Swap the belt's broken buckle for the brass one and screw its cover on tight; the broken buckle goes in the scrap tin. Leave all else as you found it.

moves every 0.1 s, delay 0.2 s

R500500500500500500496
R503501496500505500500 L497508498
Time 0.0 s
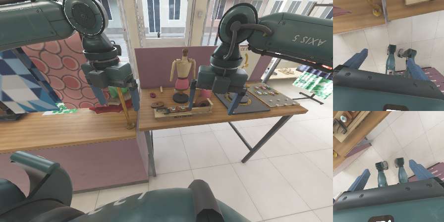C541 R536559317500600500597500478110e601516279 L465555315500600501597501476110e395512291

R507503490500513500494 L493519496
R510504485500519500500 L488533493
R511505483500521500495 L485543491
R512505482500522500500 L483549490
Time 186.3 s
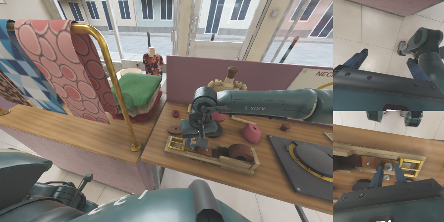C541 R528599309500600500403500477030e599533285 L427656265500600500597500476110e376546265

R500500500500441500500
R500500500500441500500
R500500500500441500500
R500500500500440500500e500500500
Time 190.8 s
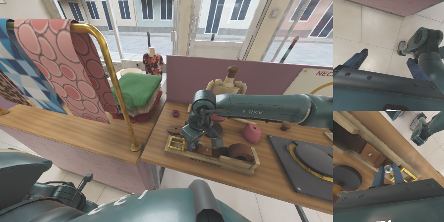C541 R528602309500600500416500445024e599537285 L427656265500600500597500476110e375546264

R500500500501559499500
R500500500501558499500
R500500500500558500500e500496500
R500500500500558500500
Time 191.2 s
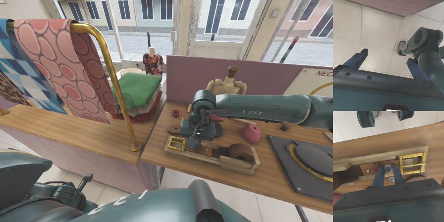C541 R528602309500600500401500517024e599537285 L426656265500600500597500476110e375546264

R500500500500559500500
R500500500500550500500
R500500500500539500500
R500500500500525500510
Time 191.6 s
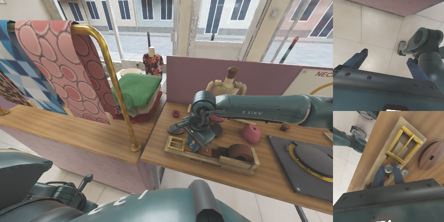C541 R528602309500600500455500589024e599537285 L426657265500600500597500476110e376546265

R500500500500511500507
hold
hold
R500497500500496500500
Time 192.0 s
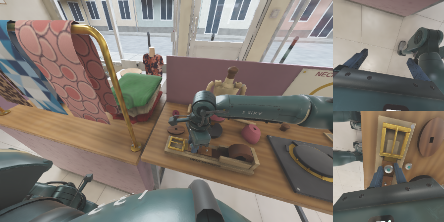C541 R528602309500600500484500599031e599537285 L427657265500600500597500476110e376546265

R500491500500489500500
R500490500500475500500
R500495499500458500500
R500499500500446500500
